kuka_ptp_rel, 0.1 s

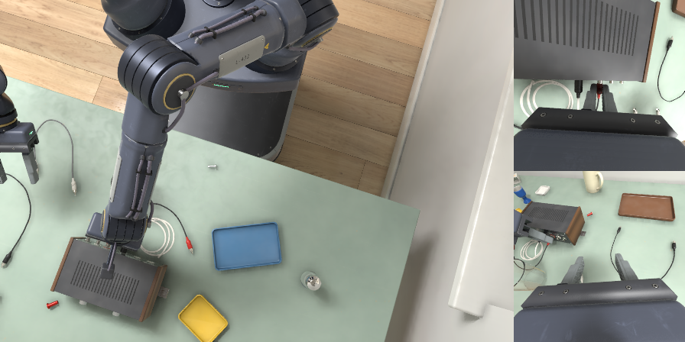R joints 62 34 42 123 0 -14 123, 500 -302 138, 74 19 -64, 25 -97 0, 58. L joints -42 74 -35 74 54 33 165, 581 -96 50, 23 -35 -91, -7 -94 34, 10. Torso joints 532. Base. Camera 494 221 1082, -14 -3 -99, -25 97 1

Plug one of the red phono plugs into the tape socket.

L: GRIP(0.0)
